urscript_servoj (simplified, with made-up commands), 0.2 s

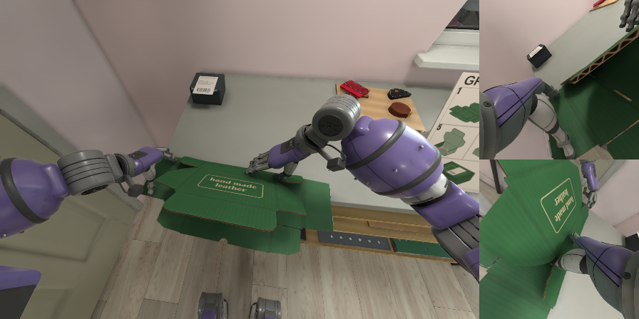R joints 66 37 -49 111 65 -88 -28, 420 -99 844, -2 -28 -96, 10 95 -28, 62, tips 23 75 104, 24 150 87, 4 153 102, -18 145 97. L joints 34 75 -39 127 26 -46 52, 413 264 813, 5 0 -100, -98 20 -5, 96, tips 12 14 120, 24 -106 124, 7 -107 125, -10 -40 66. Torso joints 422. Base. Head 5 55. Camera 159 6 1292, 57 5 -82, 9 -100 0
right: servoj([1.1598, 0.6408, -0.8604, 1.9419, 1.1284, -1.5401, -0.4865])
right: rq_move(91)
right: set_thumb([0.023, 0.075, 0.104])
right: set_index([0.024, 0.150, 0.087])
right: set_middle([0.004, 0.153, 0.102])
right: set_ring([-0.018, 0.145, 0.097])
left: servoj([0.5964, 1.3034, -0.6884, 2.2197, 0.4549, -0.8096, 0.9096])
left: rq_move(0)
left: set_thumb([0.012, 0.014, 0.120])
left: set_index([0.024, -0.106, 0.124])
left: set_middle([0.007, -0.107, 0.125])
left: set_ring([-0.010, -0.040, 0.066])
set_torso([0.422])
set_base([0.000, 0.000, 0.0000])
set_head([0.0942, 0.9660])

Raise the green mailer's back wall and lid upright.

right: servoj([1.1833, 0.6144, -0.9021, 1.9260, 1.0907, -1.5855, -0.4687])
right: rq_move(95)
right: set_thumb([0.022, 0.069, 0.109])
right: set_index([0.017, 0.141, 0.098])
left: servoj([0.6018, 1.2834, -0.7021, 2.1979, 0.4716, -0.8186, 0.8939])
left: set_thumb([0.019, 0.017, 0.120])
left: set_middle([0.007, -0.111, 0.125])
set_base([0.000, 0.000, -0.0001])
set_head([0.0914, 0.9654])
